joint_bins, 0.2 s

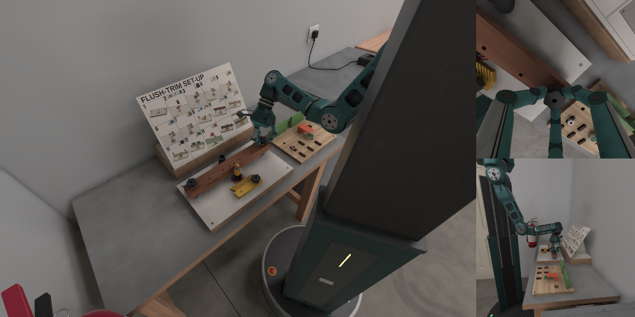R joints -60 15 85 41 -105 89, 204 361 90, -1 0 -100, 95 -32 -1, 27, tips 0 -23 150, 17 10 152, -19 11 152. Torso joints 828. Base. Camera -475 179 709, 63 28 -72, 36 -93 -5

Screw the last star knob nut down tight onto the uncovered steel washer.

128 129 127 128 127 127 19 128 131 126 124 126 124 132 126 125 128 128 128 128
